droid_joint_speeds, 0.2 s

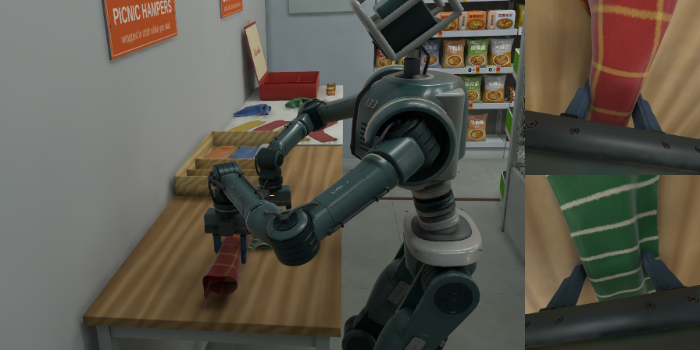R joints 67 39 -92 110 68 -81 -26, 389 -133 14, -1 1 -100, 99 14 0, 80. L joints 59 38 -67 102 67 -97 -32, 449 162 71, 0 0 -100, -100 0 0, 49. Torso joints 419. Base. Camera 175 1332 706, 15 -93 -34, -99 -14 -4

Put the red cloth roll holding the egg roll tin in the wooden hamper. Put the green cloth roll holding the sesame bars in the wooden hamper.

[-0.01, -0.01, -0.01, -0.02, -0.01, 0.01, -0.01, 0.27, 0.00, 0.00, 0.00, -0.01, 0.00, 0.00, 0.00, 0.58, 0.000, 0.000, 0.000, 0.00]
